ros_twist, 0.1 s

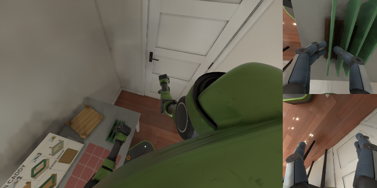R 444 -516 912, 0 0 -100, 100 0 0, 126, tips 0 -75 146, 12 74 147, -12 74 147. L 340 41 858, 0 0 -100, 75 67 0, 18, tips 0 18 146, 12 -17 147, -12 -17 147. Base. Camera 94 -37 1799, 47 -27 -84, -50 -87 0

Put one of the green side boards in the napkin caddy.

right_twist: {linear: {x: 0.000, y: 0.000, z: 0.000}, angular: {x: 0.00, y: 0.00, z: 0.00}}
right_gripper: {position: 0.126}
right_thumb: {thumb_x: 0.000, thumb_y: 0.000, thumb_z: 0.000}
right_index: {index_x: 0.000, index_y: 0.000, index_z: 0.000}
right_middle: {middle_x: 0.000, middle_y: 0.000, middle_z: 0.000}
left_twist: {linear: {x: 0.000, y: 0.000, z: 0.000}, angular: {x: 0.00, y: 0.00, z: 0.00}}
left_gripper: {position: 0.009}
left_thumb: {thumb_x: 0.000, thumb_y: -0.016, thumb_z: 0.000}
left_index: {index_x: 0.000, index_y: 0.015, index_z: 0.000}
left_middle: {middle_x: 0.000, middle_y: 0.015, middle_z: 0.000}
cmd_vel: {linear: {x: 0.000, y: 0.000}, angular: {z: 0.00}}
